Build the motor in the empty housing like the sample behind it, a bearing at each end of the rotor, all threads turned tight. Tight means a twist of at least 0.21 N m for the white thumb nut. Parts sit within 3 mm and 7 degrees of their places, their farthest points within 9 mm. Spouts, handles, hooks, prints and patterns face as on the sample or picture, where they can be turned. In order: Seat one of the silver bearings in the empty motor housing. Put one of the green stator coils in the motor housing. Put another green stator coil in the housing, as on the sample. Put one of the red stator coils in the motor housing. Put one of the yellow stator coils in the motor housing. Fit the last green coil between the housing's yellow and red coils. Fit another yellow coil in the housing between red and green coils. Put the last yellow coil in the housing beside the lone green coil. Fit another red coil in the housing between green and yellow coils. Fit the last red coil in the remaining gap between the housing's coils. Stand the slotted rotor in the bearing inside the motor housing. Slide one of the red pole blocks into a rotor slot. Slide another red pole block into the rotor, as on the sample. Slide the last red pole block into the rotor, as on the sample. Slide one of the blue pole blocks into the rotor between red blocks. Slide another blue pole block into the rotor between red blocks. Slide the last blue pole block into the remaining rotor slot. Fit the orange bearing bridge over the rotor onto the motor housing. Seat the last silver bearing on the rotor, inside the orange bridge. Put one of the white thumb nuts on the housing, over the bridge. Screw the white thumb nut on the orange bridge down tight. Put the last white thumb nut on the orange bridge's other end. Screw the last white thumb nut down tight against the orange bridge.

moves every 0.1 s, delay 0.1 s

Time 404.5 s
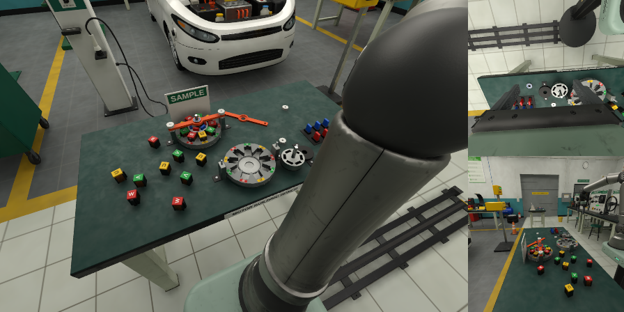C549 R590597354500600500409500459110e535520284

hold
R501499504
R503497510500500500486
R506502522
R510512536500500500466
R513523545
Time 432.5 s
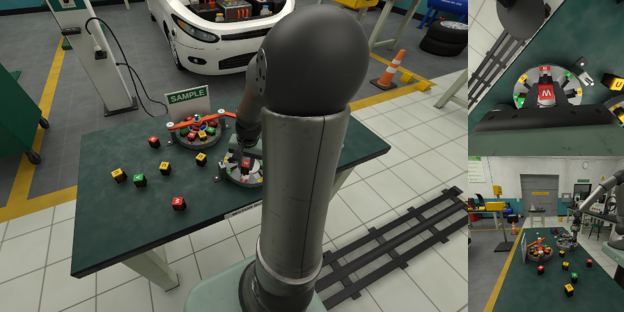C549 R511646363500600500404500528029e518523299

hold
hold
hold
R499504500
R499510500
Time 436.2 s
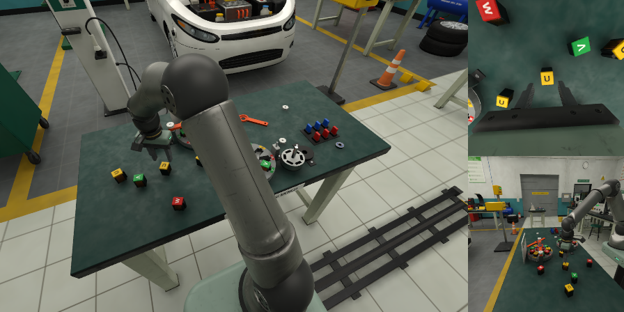C549 R432650374501600499401501510048e485542319

hold
hold
hold
hold
R501507501
R501515501
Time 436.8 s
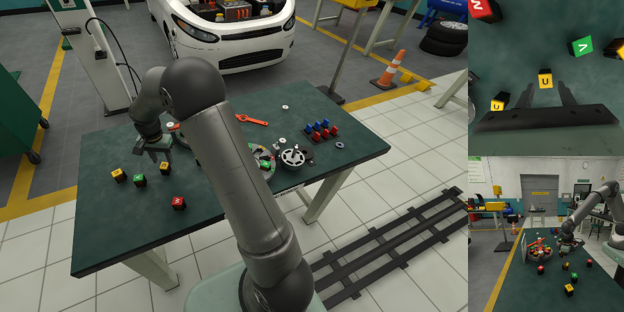C549 R432653374500600500401500510048e484543321

R501518501
R500515500
R500510500
R500505500500500500460
R500501500500500500460
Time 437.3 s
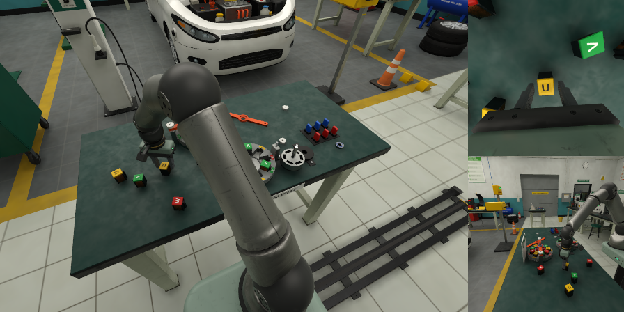C549 R432660374500600500401500510046e482546323

R500500500500500500469
hold
R500498500
R501491500
R503480500500498500500
R512465501500491500500
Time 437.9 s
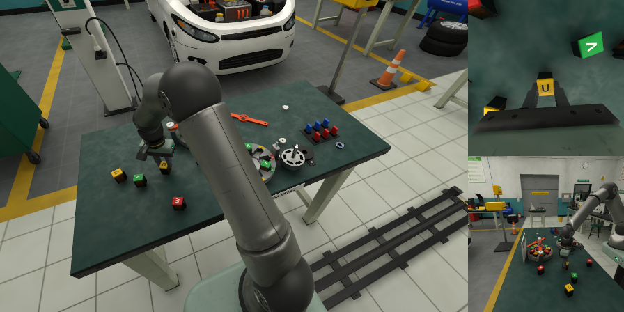C549 R433658374500600500400500510029e483546323

R524453503500484500500
R538453504500475500500
R549460505500467500500
R555471506500463500500
R557481506500461500500
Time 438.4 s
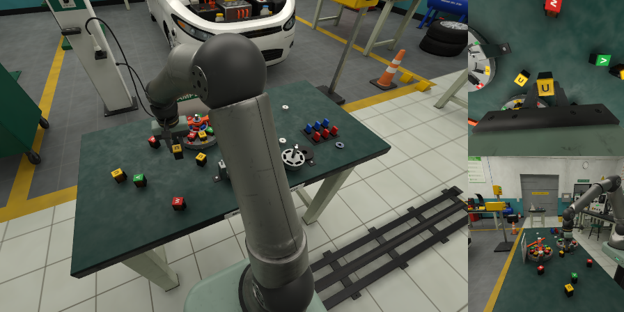C549 R451636377500600500406500466029e499534315

R557490506500460500500
R557496506500461499500
R556504506500461499500
R555513506499461500500
R550525505500465500500
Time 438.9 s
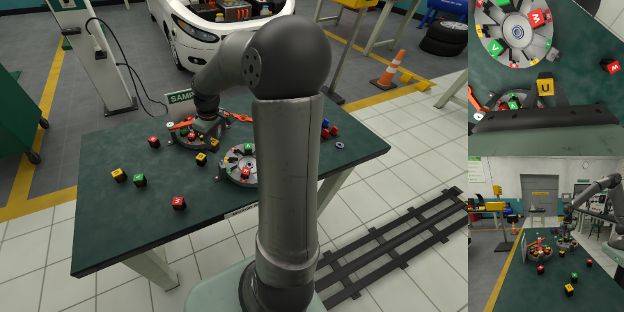C549 R483634380500600500455500411029e516528311

R541533504500472500500
R524530502500483499500
R509522501500493499500
R502510500
R500502500500499500500
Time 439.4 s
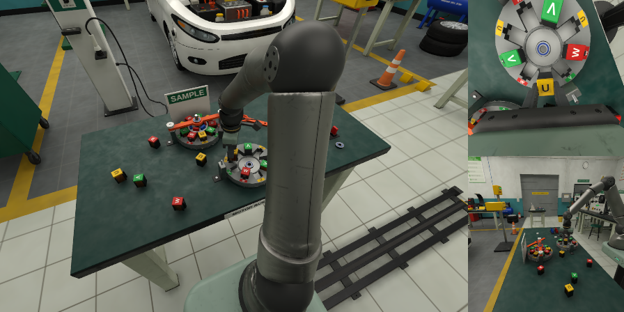C549 R498648382500600500489500401029e523531317

hold
hold
R500505500
R499511500
R499514500
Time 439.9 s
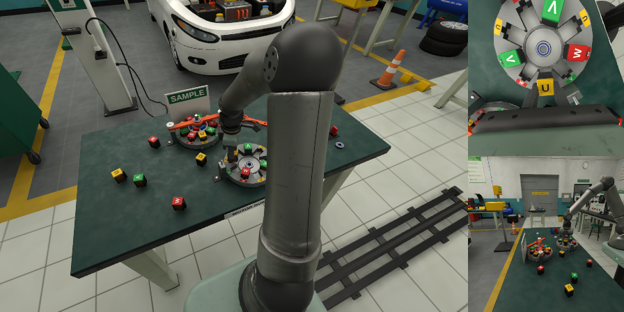C549 R498650382500600500489500401029e523531318

R500513500
R500514500
R500514500
R500509500
hold
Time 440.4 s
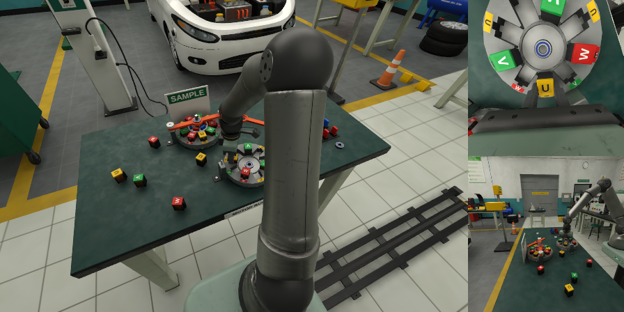C549 R498656382500600500489500401029e522534322

R500504500
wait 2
R500502500
R500501500500500500510
R500500500500500500507
hold
R500500500
R500499500
R500492500
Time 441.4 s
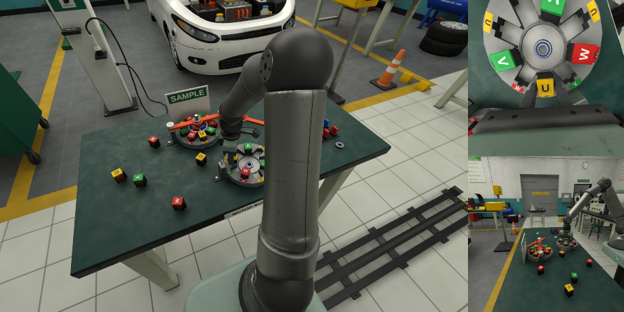C549 R498656382500600500489500401036e522534322

R499482500
R496469499
R491460497500499500500
R474459493500497500500
R457465489500496500503
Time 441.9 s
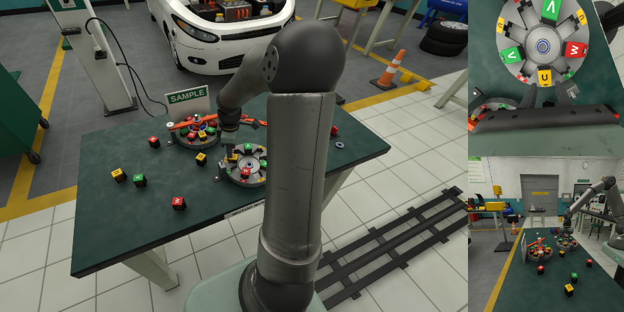C549 R496644381500600500490500401036e522529314

R445474486499495500500
R441482485499494500500
R439490485500494500500
R438495484500494500505
R437499484500494500500e480509512
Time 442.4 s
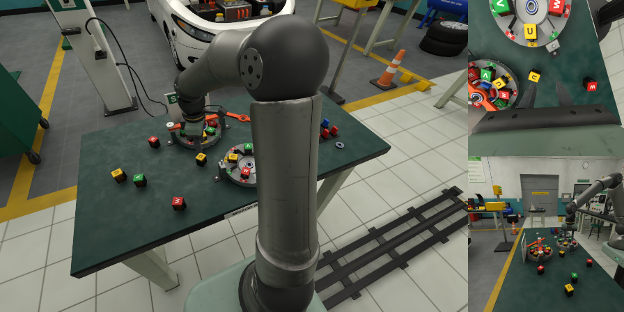C549 R467630374500600500500500400039e513528310

R437504484500494501500
R438508484500494501500
R438512484500494500503
R440519485500495500500
R445525486500495501500
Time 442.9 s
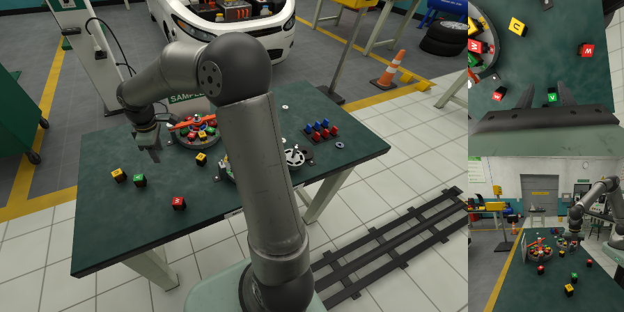C549 R432633364501600500511500401047e498535318

R454532488500495501500
R465537491
R479532495500498500500
R492521498
R499510500
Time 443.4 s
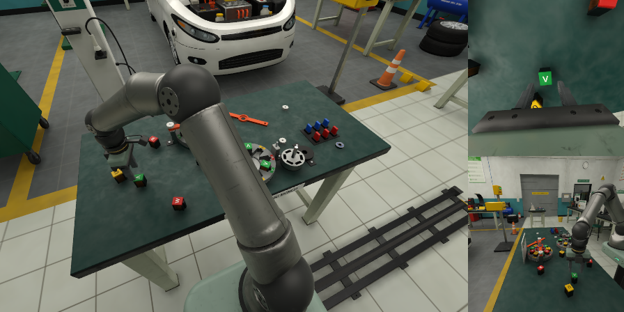C549 R410650358501600499518499402047e481548325

hold
hold
hold
R500507500
R500514500
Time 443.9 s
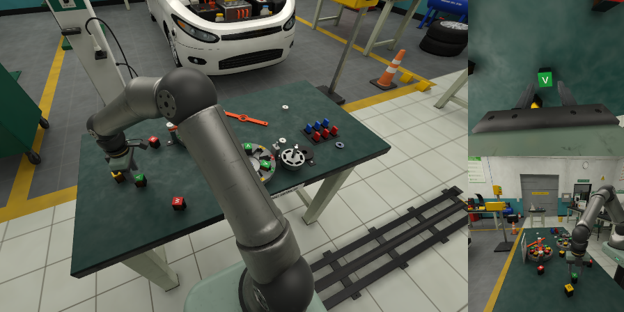C549 R409653358500600500519500402047e480549325

R500517501
R500515500
R500510500
R500505500500500501460
R500501500500500501460
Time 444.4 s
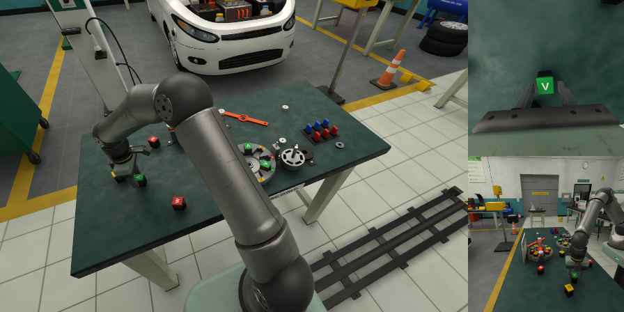C549 R409660358500600500519500402046e478552327

R500499500500500500467
R500499500
R500498500
R501491500
R502482500
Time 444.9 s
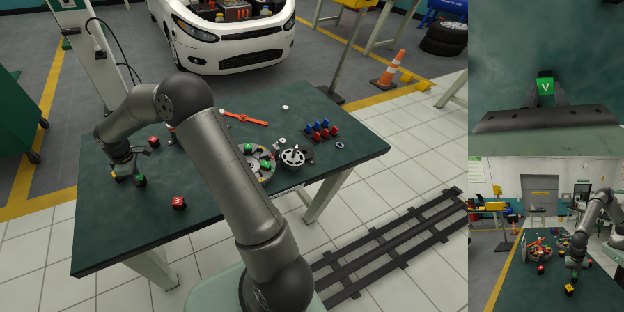C549 R409660358500600500519500402029e479552327

R509467501500499500500
R516454502500498500500
R529449504500496500500
R540452505500495500500
R549459505500494500500
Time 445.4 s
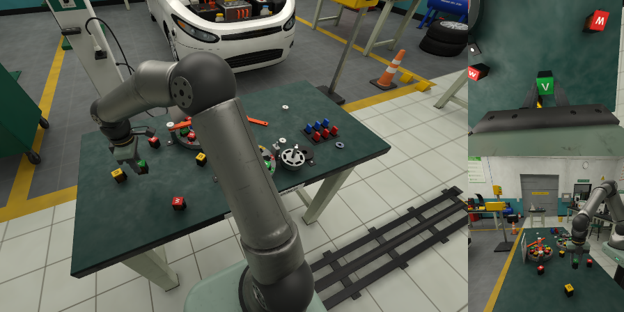C549 R419639360500600500523500403029e489542322

R554466506500493499500
R559473507500492499500
R561479507500492500500
R563484507500492500500
R563489508500492499500
